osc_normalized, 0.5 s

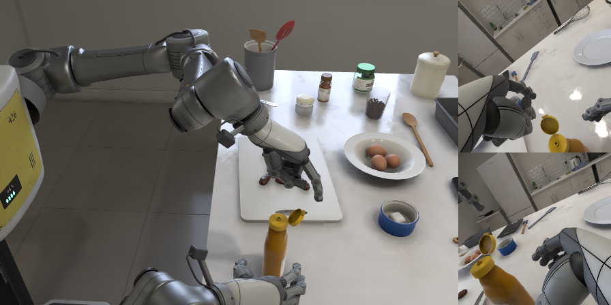R 668 -151 1024, 18 86 -47, 98 -20 0, 87, tips 10 0 134, 25 103 136, 6 103 135, -11 103 131. L 685 -76 1156, 0 0 -100, -100 0 0, 0, tips 27 -85 102, 31 -118 131, 6 -43 71, -11 -41 64. Camera 610 -676 1683, -3 80 -59, 100 5 1

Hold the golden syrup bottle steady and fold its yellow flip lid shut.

[0.090, 0.348, -0.165, 0.000, 0.000, 0.000, -0.24, 0.014, 0.067, 0.000, 0.000, -0.067, 0.000, 0.000, -0.075, 0.000, 0.000, -0.070, 0.000, 0.020, 0.012, -0.043, 0.000, 0.000, 0.000, 1.00, 0.000, 0.000, 0.000, 0.000, 0.000, 0.000, 0.000, 0.000, 0.000, 0.000, 0.000, 0.000]
